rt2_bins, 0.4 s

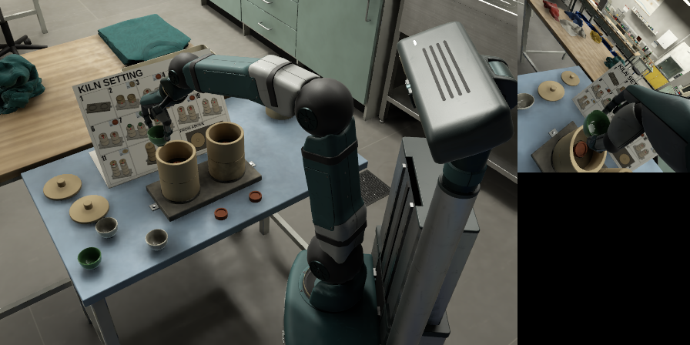R 493 -303 250, 1 0 -100, 80 -60 1, 30, tips 15 16 124, 15 77 125, 6 45 63. Base. Camera 156 680 1006, 7 -75 -66, -100 -9 0

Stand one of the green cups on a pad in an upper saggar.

0 112 110 114 128 129 117 215 128 128 128 128 128 128 128 128 128 128 128 128
